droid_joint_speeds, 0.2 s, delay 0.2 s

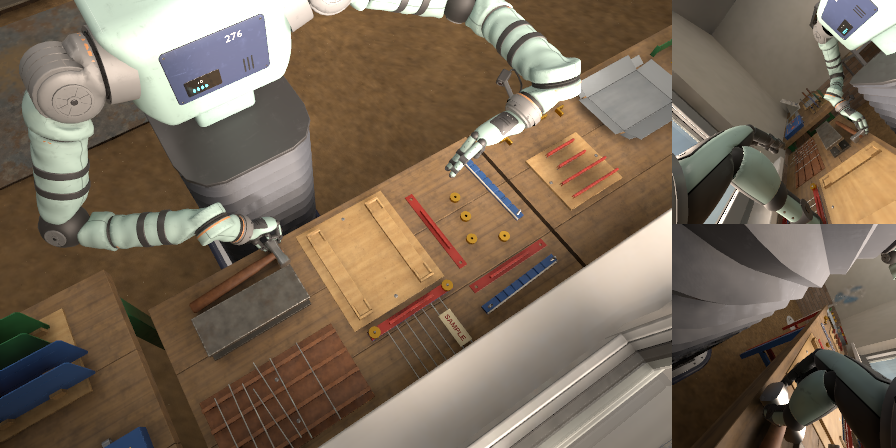R joints 13 36 -52 120 55 -65 -24, 276 -48 18, 26 2 -97, -9 100 0, 13, tips 14 21 104, 13 55 105, 5 37 53. L joints 26 71 -10 92 159 -93 -40, 437 313 293, 1 -44 -90, -16 89 -43, 81, tips 13 11 103, 18 -86 105, 3 -90 105. Torso joints 261. Base. Camera 708 -135 1001, -37 22 -90, 52 85 0

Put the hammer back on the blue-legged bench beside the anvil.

[0.00, 0.00, 0.00, 0.00, 0.00, 0.00, 0.00, 0.86, 0.003, -0.066, 0.017, -0.010, 0.065, 0.020, 0.000, 0.000, 0.000, 0.00, 0.00, 0.00, 0.00, 0.00, 0.00, 0.00, 0.00, 0.000, 0.000, 0.000, 0.000, 0.000, 0.000, 0.000, 0.000, 0.000, 0.000, 0.000, 0.000, 0.00]
